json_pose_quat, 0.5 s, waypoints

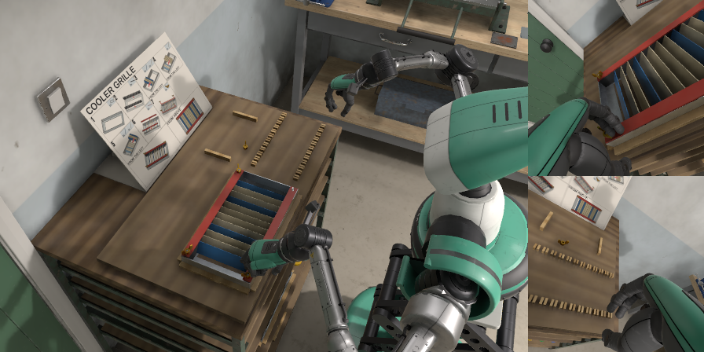R 433 -263 191, -1 0 -100, 94 -35 -1, 22, tips 15 28 125, 24 65 125, 6 65 125, -10 40 66, -22 39 60. L 445 245 80, 0 1 -100, -99 -13 0, 35, tips 15 -23 125, 24 -71 126, 7 -76 127, -10 -40 66, -22 -39 59. Base. Camera 228 778 1080, 25 -61 -75, -92 -40 1
{"right": {"position": [0.433, -0.263, 0.191], "rotation": [0.002, -0.820, -0.572, 0.006], "gripper": 0.022, "thumb": [0.015, 0.028, 0.125], "index": [0.024, 0.065, 0.125], "middle": [0.006, 0.065, 0.125], "ring": [-0.010, 0.040, 0.066], "little": [-0.022, 0.039, 0.060]}, "left": {"position": [0.445, 0.245, 0.080], "rotation": [0.002, -0.752, 0.659, 0.003], "gripper": 0.035, "thumb": [0.015, -0.023, 0.125], "index": [0.024, -0.071, 0.126], "middle": [0.007, -0.076, 0.127], "ring": [-0.010, -0.040, 0.066], "little": [-0.022, -0.039, 0.059]}, "base": [0.000, 0.000, 0.000]}

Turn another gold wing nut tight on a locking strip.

{"right": {"position": [0.432, -0.263, 0.191], "middle": [0.007, 0.065, 0.125], "little": [-0.021, 0.039, 0.060]}, "left": {"position": [0.460, 0.280, 0.095], "rotation": [0.000, -0.788, 0.616, 0.001], "gripper": 0.033, "thumb": [0.015, -0.023, 0.124], "index": [0.023, -0.071, 0.126], "middle": [0.006, -0.070, 0.125], "ring": [-0.010, -0.040, 0.065], "little": [-0.021, -0.039, 0.059]}, "base": [0.000, 0.001, 0.001]}
